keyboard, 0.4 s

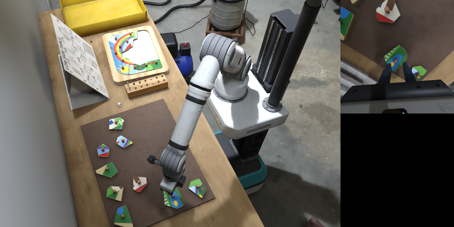R -1 1124 484, 0 100 0, 45 0 89, 30. Base. Camera 2078, -1 80 60, 100 1 0

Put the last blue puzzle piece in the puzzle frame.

> d1 f22 s6
